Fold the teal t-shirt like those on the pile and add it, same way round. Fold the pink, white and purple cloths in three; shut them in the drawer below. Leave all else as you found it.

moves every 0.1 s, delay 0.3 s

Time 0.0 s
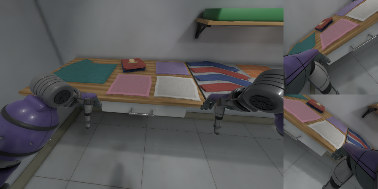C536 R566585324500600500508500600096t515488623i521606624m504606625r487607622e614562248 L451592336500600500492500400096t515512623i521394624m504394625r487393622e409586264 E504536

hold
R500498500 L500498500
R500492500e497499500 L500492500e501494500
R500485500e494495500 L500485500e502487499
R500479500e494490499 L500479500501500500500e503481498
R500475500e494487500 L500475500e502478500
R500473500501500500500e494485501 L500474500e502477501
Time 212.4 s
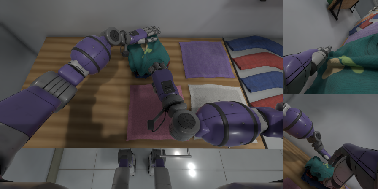C565 R513599310484574565483433572040t515520625i521574625m504574626r487575622e601574260 L507620372533591524426541446030t555396574i527357596m505346602r483355597e438578284 E500566

hold
hold
hold
hold
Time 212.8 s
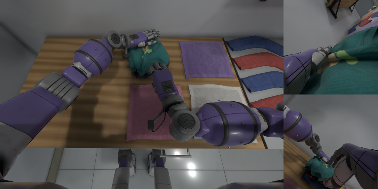C565 R513599310484574565483433572040t515520625i521574625m504574626r487575622e601574260 L507624372533591524426541446030t555396574i527357596m505346602r483355597e440578284 E500566

hold
L500502500
L500504500
L500505500
L500505500
hold
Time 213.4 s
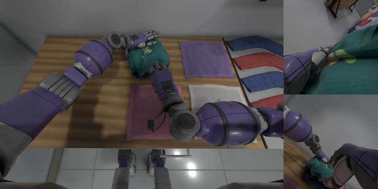C565 R513599310484574565483433572040t515520625i521574625m504574626r487575622e601574261 L507625372532591524426541446030t555396574i527357596m505346602r483355597e441579284 E500566

hold
hold
hold
hold
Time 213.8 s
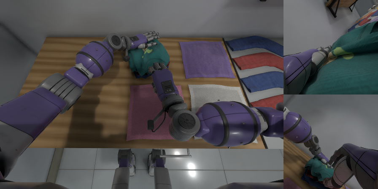C565 R513599310484574565483433572040t515520625i521574625m504574626r487575622e601574260 L507626372533591524426541446030t555396574i527357596m505346602r483355597e441579284 E500566

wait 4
L499496500
L499491500e491497502
L499486499e489496502
L499485499e490496501
L500484499
L500486498
L500488496
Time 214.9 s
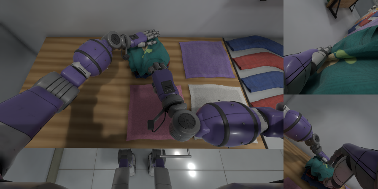C565 R513599310484574565483433572040t515519625i521574625m504574626r487575622e601574260 L507623372532592524426540446030t555396574i527357596m505346602r483355597e439578284 E500566

L500492495
L500496491
L502497484
L503499475
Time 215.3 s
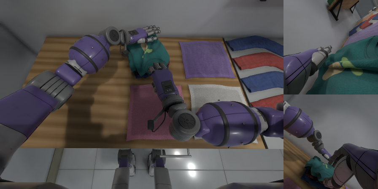C565 R513599310484574565483433572040t515519625i521574625m504574626r487575622e601574260 L507617371532591524426541446030t555396574i527357596m505346602r483355597e435577284 E500566

L504499469
L505499466
L505499467
L503500475
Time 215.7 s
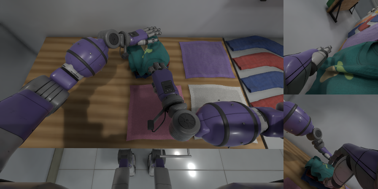C565 R513599310484574565483433572040t515519625i521574625m504574626r487575622e601574260 L507616364532591524426540446030t555396574i527357596m505346602r483355597e431579281 E500566

L502501483
L502503489
L502507492
L501510495
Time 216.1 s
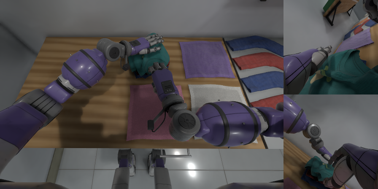C565 R513599310484574565483433572040t515519625i521574625m504574626r487575622e601574261 L509616351532591525427541446030t555396574i527357596m505346602r483355597e425584273 E500566

L500513497
L500514498
L500514498
L501512499
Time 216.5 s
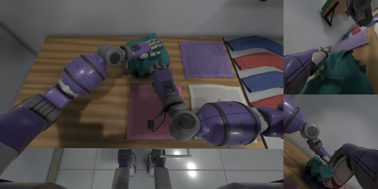C565 R513599310484574565483433572040t515519625i521574625m504574626r487575622e601574261 L510618348532591524427541446030t555396574i527357596m505346602r483355597e425585270 E500566

L500511500
L500506500
hold
L500501500
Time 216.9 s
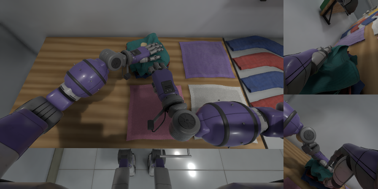C565 R513599310484574565483433572040t515519625i521574625m504574626r487575622e601574261 L510624347532591524426540446030t555396574i527357596m505346602r483355597e426586269 E500566

hold
hold
hold
R501500500499501500500 L500495500
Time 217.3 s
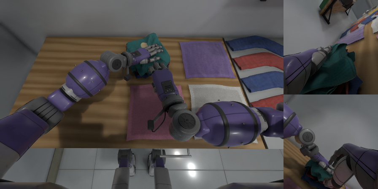C565 R513599310484574565483433572040t515519625i521574625m504574626r487575622e601574261 L510625347532591524426541446030t555396574i527357596m505346602r483355597e426587269 E500566

R503500501497502500500t500499500i500501500m500501500r500501499 L500490500
R504500501496502499500e500497504 L499486500
R505500501496502499500e500496505 L499485500
R505500501495503499500e500497503 L499484500
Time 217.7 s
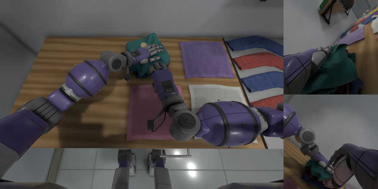C565 R513599310485575564483434573040t515519625i521574625m504574626r487575622e601574260 L510624347532591524426541446030t555396574i527357596m505346602r483355597e426586269 E500566

R505500501494503500500e500497502 L500483499
R505500501494503500500 L499483499
R506500502494503499500 L498486498500499500500
R507500503494504499500 L497486497499494500500
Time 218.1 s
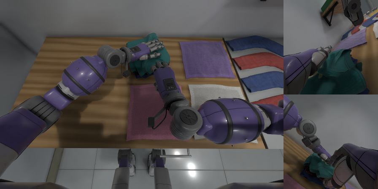C565 R515599310488579560485439578041t515519624i521575625m504575626r487576621e601573262 L509618347532591524426541446030t555396574i527357596m505346602r483355597e425586269 E500566

R507500502494504499500t500499500i500501500m500501500r500501500 L496488495497487501500
R507500501493504499500 L494488492497483502500
R507500501493503499500 L490487489497482502500
R507500502493503499500 L485488486497482502500
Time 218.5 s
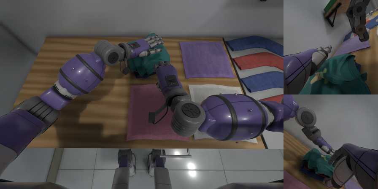C565 R518600311491585553489447584041t515519624i521575625m504575626r487576621e601571263 L508612346531592525430540441030t555396574i527357596m505346602r483355597e424585269 E500566

R507500502493504499500 L482488483497481502500
R506500502493504499500 L479490480497481502500
R506500502493504499500t500499500m500501500 L477491478497482502500
R506500502494503499500 L476492476497483502500e498507481
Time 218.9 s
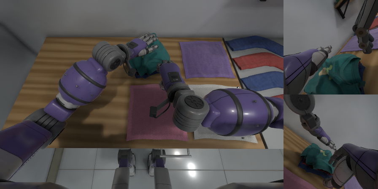C565 R521600311494590544493456589043t515518624i521576625m504576626r487576621e602570264 L503607341522594528447535423030t555396574i527357596m505346602r483355597e427592261 E500566

R506500502494503499500i500501500r501501500 L475493476496484502500e497505481
R506500502494503499500 L474494475496485502500e498505480
R506500501494503500500 L474496475497485502500e498505479
R506501501495503500500 L475498475497486502500
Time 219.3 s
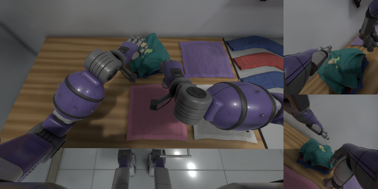C565 R524600311498593536497464593044t515517624i521576625m504577626r487576621e602569265 L493603332512595528468531410030t555396574i527357596m505346602r483355597e428596252 E500566

R505500501496503499500 L477498477497488502500
R504500502496502499500 L479499479498490502500
R503500502497502499500 L481500482498492502500
R502500501498501500500 L489501489498495501500
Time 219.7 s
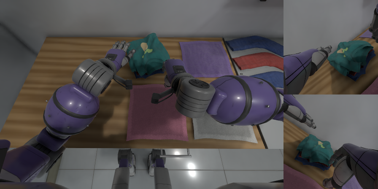C565 R526601312499596528501472596044t514517624i521577625m504577626r488577621e602567266 L481601322505596526488527404030t555396574i527357596m505346602r483355597e427598243 E500566

L496501496
hold
hold
Lt504502501i499501502m500501500
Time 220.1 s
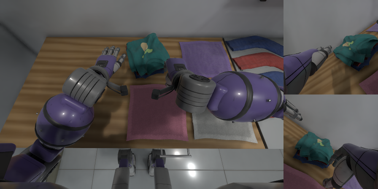C565 R527601312500597524503476597044t515517624i521577625m504577626r488577621e602567267 L475601315501597524498524403030t555396574i527357596m505346602r483355597e425598237 E500566

Lt519519511i498507509m500507506r500503502
Lt522547530i496522520m499519515r501511511
Lt499574543i495532523m499532519r503518515
Lt456589539i497524515m500536515r504524517
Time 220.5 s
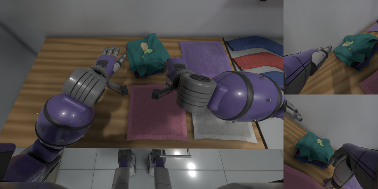C565 R527601312500597524503476597044t515517624i521577625m504577626r488577621e602567267 L475601316501597524498524403030t558398575i526357597m505348603r483355597e425598237 E500566

Lt446570521i498514508m500524509r503527514
Lt458536505i499508504m500514503r502518508
Lt482518497r501510503
Lt490508498m500503500
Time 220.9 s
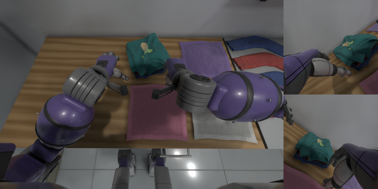C565 R527601312500597524503476597044t515517624i521577625m504577626r488577621e602567267 L475601316501597524497524403083t549485625i522388621m504385624r486378616e425598237 E500566

Lt494505498i500501500
B497499500
B488497500
B475493500
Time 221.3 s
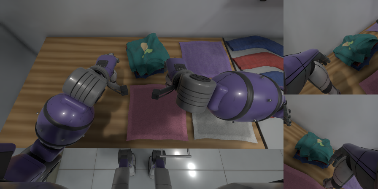C565 R527601312500597524503476597044t515517624i521577625m504577626r488577621e602567267 L475601316501597524497524403096t518512623i521395624m504394625r488393621e425598237 E500566

B462489499
B451486499
B444484499
B438483500
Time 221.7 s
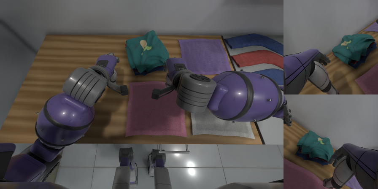C566 R528601312500597524503476597044t515517624i521577625m504577626r488577621e602567268 L475601315501597524497524403096t515512623i521394624m504394625r488393621e425598238 E500566

B436482500
B440483499
B444484499
B452486499
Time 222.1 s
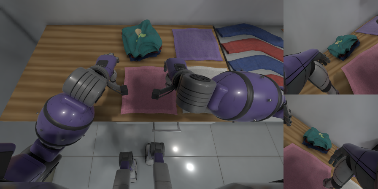C565 R527601312500597524503476597044t515517624i521577625m504577626r488577621e601567271 L475601316501597524497524403096t515512623i521394624m504394625r488393621e424598240 E500566

B462489500
B474493500
B488497500
hold
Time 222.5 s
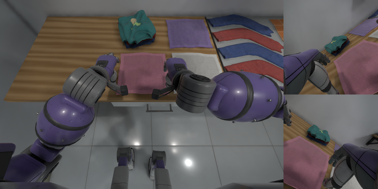C565 R527600312500597524503476597044t515517624i521577625m504577626r488577621e601567270 L475601316501597524497524403096t515512623i521394624m504394625r488393621e424598240 E500566

hold
hold
hold
hold
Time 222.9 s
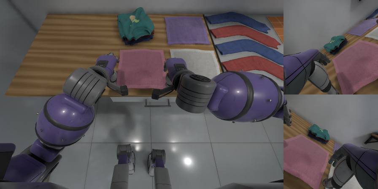C565 R527601312500597524503476597045t515517624i521577625m504577626r488577621e602567267 L475601315501597524497524403096t515512623i521394624m504394625r488393621e425598237 E500566

hold
hold
hold
hold
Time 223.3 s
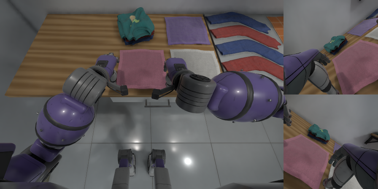C565 R527601312500597524503476597045t515517624i521577625m504577626r488577621e602567267 L475601316501597524497524403096t515512623i521394624m504394625r488393621e425598237 E500566

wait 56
R499503501499500500500 L501503500499500500500t500497501i500503501m500503500r500504500
R498506502 L502506501t500494502i500506502
R497509503498500500500 L503509501498500500500m500504500r500506500
R497510503498500500500 L503510501498500500500t500494501i500506501m500505500r500506500
R497510503497500500500 L503510502497500500500i500504500r500505500
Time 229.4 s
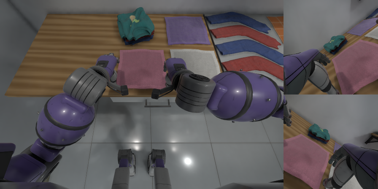C565 R527601312500597523503477597045t515517624i521577625m504577626r488577621e602567267 L475601316501597523497523403096t515511623i521396624m504396625r488396621e425598237 E500566

R497511503497500500500 L504510502497500500500t500497500i500503500m500505500r500506500
R497511504497500500500 L504511502497500500500t500497500i500503500m500505500
R497512504497500500500 L503512501497500500500i500503500m500505500r500506500
R497512503497500500500 L503512501497500500500t500497500i500503500m500505500r500505500
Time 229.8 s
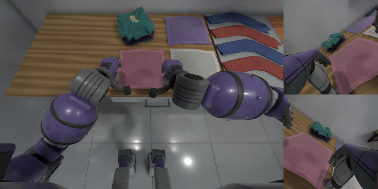C565 R526605313500598520503480598045t515517624i521577625m504577626r488577621e600568268 L476605316501598520497520402086t515504625i521404626m504401625r488402621e426599237 E500566

R497512503497500500500 L503512501497500500500t500495500i500505500m500505500r500506500
R497512503497500500500 L503512502497500500500t500492500i500503500m500505500r500505500
R498512503497500500500 L503512502497500500500t500491500i500505500m500505500r500506500
R498511502497500500500e498499503 L503511501497500500500i500503500m500505500
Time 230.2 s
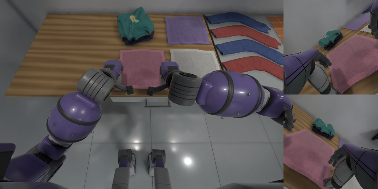C565 R525610315500599516503484599045t515517624i521577625m504577626r488577621e599570268 L478610316501599516497516401078t515500625i521407626m504407625r488409621e428599237 E500566

R498511502496500500500 L502510501497500500500i500505500m500505500r500505500
R498510502496500500500 L501510501496500500500i500508500m500505500r500504500
R499510501497499500500 L501510501497500500500t500496500i500509500m500505500r500505500
R500510500 L500510500498500500500t500498500i500503500m500505500
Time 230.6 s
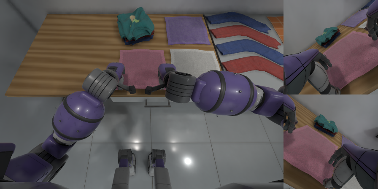C565 R524615316501599511503489599045t515517624i521577625m504577626r488577621e597571269 L479615317501599511497511401063t515491625i521413626m504414625r488416621e429600237 E500566

R501509500499500500500 L500509500t500498500i500503500m500505500
R500508500 L500508500t500497500
R500507500 L500508500
R500507500 L500507500t500497500
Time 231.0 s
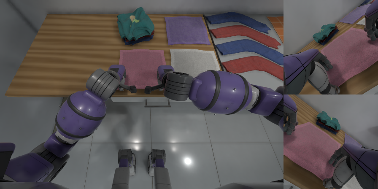C565 R523620316501600507502493600045t515517624i521577625m504577626r488577621e597571269 L479620317500600507497507400053t515488625i521420626m504420625r488421621e430600237 E500566

R500506500 L500506500t500496499i500503499m500502499
R500505500 L500504500t500498500i500500499m499500500
R500504500 L500504500
Lt499501500m500499500
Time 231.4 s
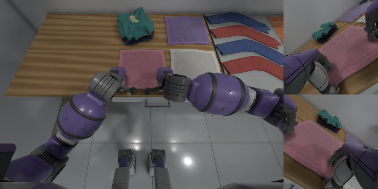C565 R523623316500600507502493600045t515517624i521577625m504577626r488577621e596572268 L479623317500600507497507400047t515485625i521422626m504423625r488421621e430600236 E500566

Rt501499500
hold
hold
R500502501t501503500i500499500m500498499r500495500 Lt500497499i500501500r500505500
Rt501508499i500496499m500497499r500494500 L500502501t501488498i500506500m500503500r500506500
